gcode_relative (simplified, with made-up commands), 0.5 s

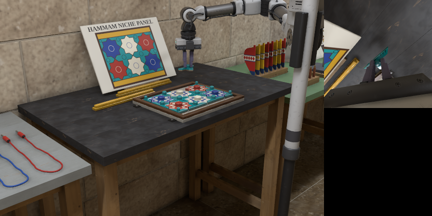R 734 167 82, 0 0 -100, -38 -92 0, 17. Base. Camera -694 1164 504, 81 -48 -34, -52 -85 -2

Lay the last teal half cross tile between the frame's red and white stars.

G91 G1 X-88.5 Y77.7 Z-0.6 A-0.2 B-0.1 C1.3 S14.8
